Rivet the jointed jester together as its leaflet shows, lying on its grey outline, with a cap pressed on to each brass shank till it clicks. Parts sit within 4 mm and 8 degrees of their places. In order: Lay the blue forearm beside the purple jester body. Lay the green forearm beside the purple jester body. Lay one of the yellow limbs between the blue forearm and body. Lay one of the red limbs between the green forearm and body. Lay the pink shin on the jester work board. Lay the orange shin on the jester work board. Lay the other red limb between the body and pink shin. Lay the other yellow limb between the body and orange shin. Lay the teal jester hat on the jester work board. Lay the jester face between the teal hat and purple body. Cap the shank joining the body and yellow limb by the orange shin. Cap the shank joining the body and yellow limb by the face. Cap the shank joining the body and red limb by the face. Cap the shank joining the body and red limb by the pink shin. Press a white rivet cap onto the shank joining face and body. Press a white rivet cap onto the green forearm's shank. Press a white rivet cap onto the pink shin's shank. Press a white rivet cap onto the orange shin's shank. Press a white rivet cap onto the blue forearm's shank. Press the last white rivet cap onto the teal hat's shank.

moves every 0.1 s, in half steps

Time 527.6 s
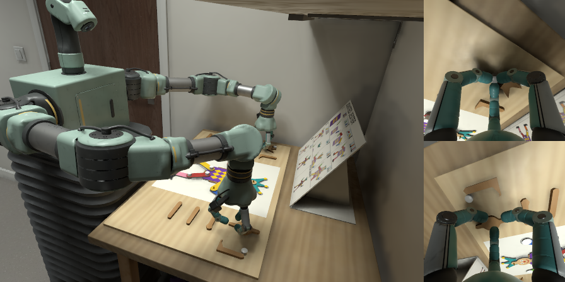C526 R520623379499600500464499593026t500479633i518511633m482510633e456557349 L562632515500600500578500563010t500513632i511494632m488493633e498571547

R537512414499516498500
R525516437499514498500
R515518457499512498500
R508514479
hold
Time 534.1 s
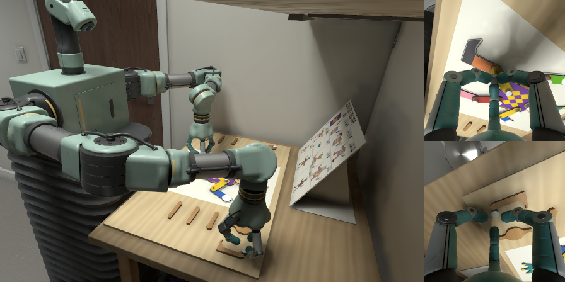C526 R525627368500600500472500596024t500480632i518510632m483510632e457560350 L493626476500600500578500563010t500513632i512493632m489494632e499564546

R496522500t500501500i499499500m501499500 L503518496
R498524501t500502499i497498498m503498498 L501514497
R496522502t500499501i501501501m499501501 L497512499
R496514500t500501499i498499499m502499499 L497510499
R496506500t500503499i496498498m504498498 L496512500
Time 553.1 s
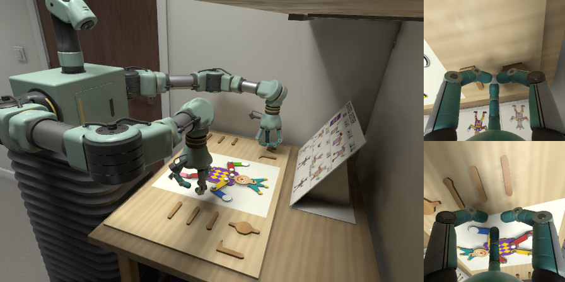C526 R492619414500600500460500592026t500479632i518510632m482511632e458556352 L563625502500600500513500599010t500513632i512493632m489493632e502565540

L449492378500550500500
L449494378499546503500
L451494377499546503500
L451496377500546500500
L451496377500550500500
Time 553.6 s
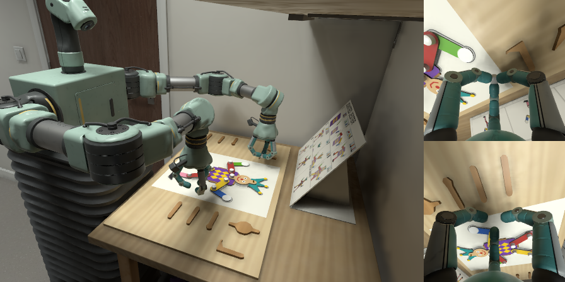C526 R492619414500600500460500592026t500479632i518510632m482511632e458556353 L553625475500600500547500588010t500513632i512493632m489493632e506566530

L450498380500552500500
L451498382498556501500
L453498387498560501500
L459498400500560500500
L464500415500558500500
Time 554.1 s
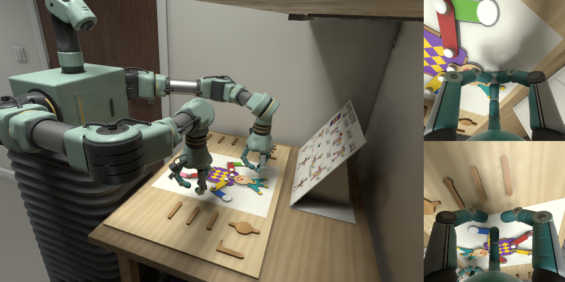C526 R492619414500600500460500592026t500479632i518510632m482511632e458556353 L544625451499600500580500560010t500513632i512494632m489493632e510568515

L473500438499548498500
L480502458499538498500
L488500479499524498500
hold
hold
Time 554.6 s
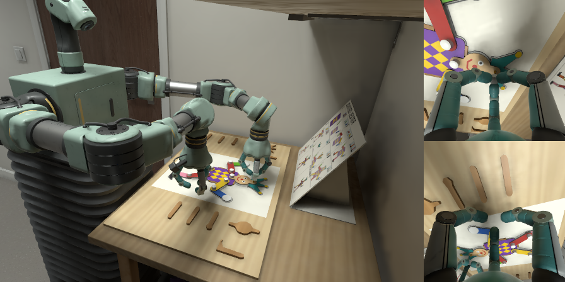C526 R492619414500600500460500591026t500479632i518510632m482511632e458556353 L541626444500600500591500540010t500513632i512494632m489493632e511570508

hold
hold
hold
L499498498
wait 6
L498504501
L498510501
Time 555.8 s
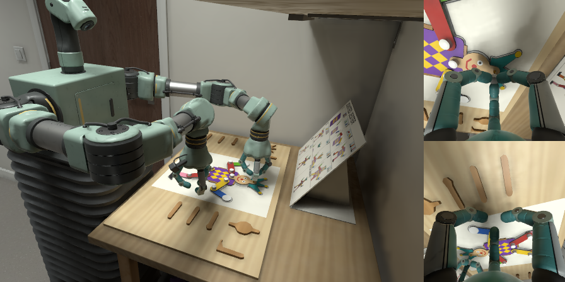C526 R492619414500600500460500592026t500479632i518510632m482511632e458556353 L541626444500600500591500540010t500513632i512494632m489493632e511570508

L498514501
L498512501
L498512501
L497512499
L497512499
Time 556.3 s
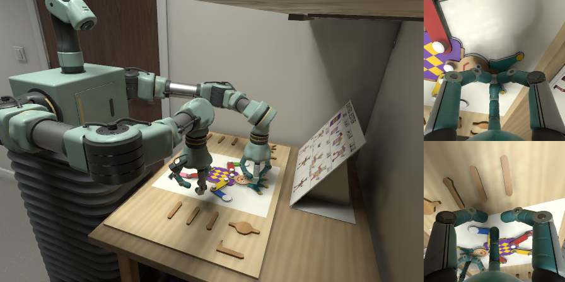C526 R492619414500600500460500592026t500479632i518510632m482511632e458556353 L541630444500600500591500540010t500513632i512494632m489493632e510572508

L497510499
L497510499m521513480
L497512499
L498516501
L498520501
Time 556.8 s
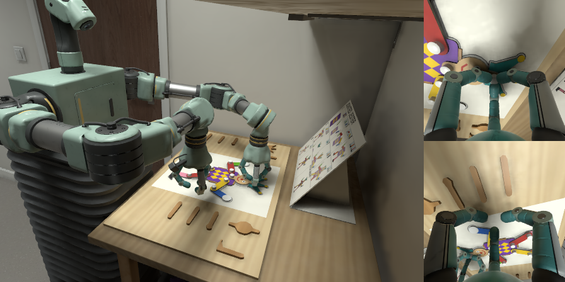C526 R491619414500600500460500591026t500479632i518510632m482511632e458556353 L541631444500600499591500541010t500513632i512493632m489493632e510574508

L498520501
hold
hold
R496484497t500496500i504503500m496502500 L498506501t500488491i482510485m517510485
R490464494t500488502i511506502m490506502 L498496501t500496497i493504496m507504496
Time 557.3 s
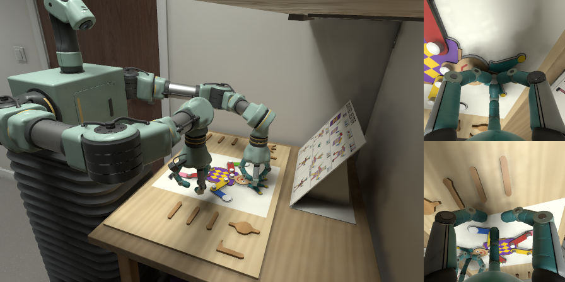C526 R491618414500600500460500592030t500477632i520512632m480512632e458556353 L541631444500600499591500540010t500513632i512493632m489493632e510574507

R481440489i510506501 Lt500501500i500500501m500500501
R473426484i507504501m493504501 L498496501t500502500i502499500m498499500
R461426479 Lt500504500i503498500m497498500
R455436475 L494492501t500504500i503498499m496498499
R455454475 L496476500t500512501i510494500m489494500
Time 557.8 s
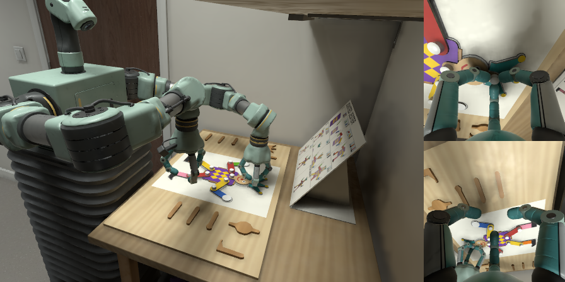C526 R485604410500600500460500592050t500467634i528516634m471517634e454546348 L541631444500600500591500540019t500518632i515491632m485491632e510573508

R463470478 L497456499t500516502i514492501m485492501
R475486485 L502430504m488493502
R488494493 L504410509i507496501
L515390526
L525384543
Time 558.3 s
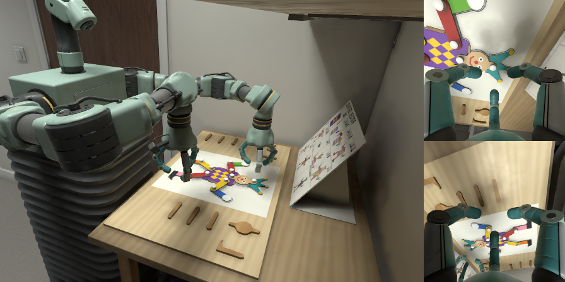C526 R481601408500600500460500592050t500467634i528516634m471517634e451544345 L543614446500600500591500540049t500533634i528484633m472484634e511564509

L542398571
L556424591
L565456604501500502500
L566480606
L559494596
